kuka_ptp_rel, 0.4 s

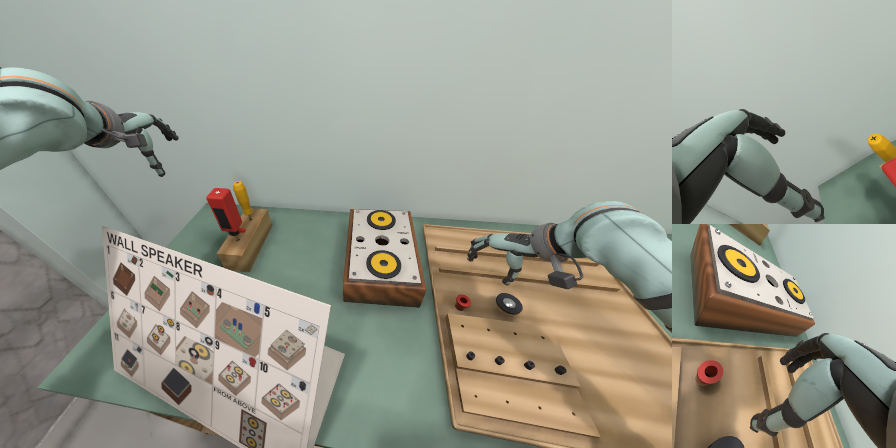R joints 46 59 -18 104 96 -86 20, 562 -250 103, 1 0 -100, 75 66 1, 63, tips 13 1 105, 18 78 105, 3 77 105. L joints 77 99 -48 102 82 -63 65, 610 437 317, 37 7 -93, -91 -18 -38, 81, tips 13 8 104, 18 -86 105, 3 -87 105. Torso joints 163. Base. Head 9 29. Camera 206 14 523, 73 13 -67, 15 -99 -4

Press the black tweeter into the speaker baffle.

R: PTP_REL {A1 -12.86, A2 4.01, A3 7.15, A4 1.52, A5 3.48, A6 5.28, A7 -12.61}
R: GRIP(64.0)
L: PTP_REL {A1 0.01, A2 -0.16, A3 -0.03, A4 -0.18, A5 -0.03, A6 -0.01, A7 -0.08}
